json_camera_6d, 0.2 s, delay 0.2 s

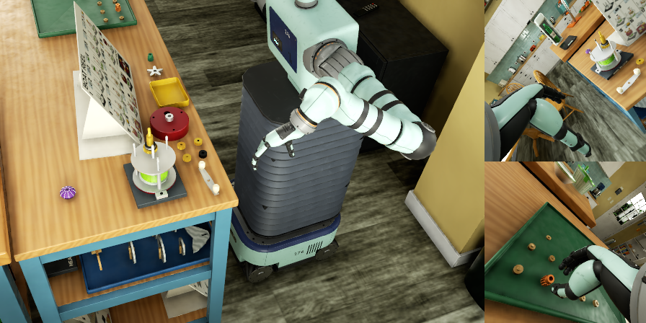R -473 -629 2083, -8 68 73, -100 -2 -9, 26, tips 12 20 104, 20 59 105, 5 58 105. L 75 -7 1306, -8 68 73, 92 -24 32, 81, tips 13 10 103, 18 -89 104, 3 -90 105. Base. Camera 1188, 8 -68 -73
{"right": {"position": [-0.473, -0.629, 2.083], "rotation": [0.045, 0.729, -0.683, -0.996, -0.019, -0.086], "gripper": 0.026, "thumb": [0.012, 0.020, 0.104], "index": [0.020, 0.059, 0.105], "middle": [0.005, 0.058, 0.105]}, "left": {"position": [0.075, -0.007, 1.306], "rotation": [-0.392, -0.692, 0.606, 0.917, -0.239, 0.319], "gripper": 0.081, "thumb": [0.013, 0.010, 0.103], "index": [0.018, -0.089, 0.104], "middle": [0.003, -0.090, 0.105]}, "base": [0.000, 0.000, 0.000]}

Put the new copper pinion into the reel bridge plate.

{"right": {"position": [-0.478, -0.607, 2.102], "rotation": [0.046, 0.729, -0.683, -0.996, -0.019, -0.087], "gripper": 0.014, "thumb": [0.012, 0.025, 0.104], "index": [0.020, 0.050, 0.105], "middle": [0.005, 0.052, 0.105]}, "left": {"position": [0.074, -0.007, 1.306], "rotation": [-0.391, -0.692, 0.606, 0.917, -0.240, 0.319], "gripper": 0.081, "thumb": [0.013, 0.010, 0.103], "index": [0.018, -0.089, 0.104], "middle": [0.003, -0.090, 0.105]}, "base": [0.000, 0.000, 0.000]}
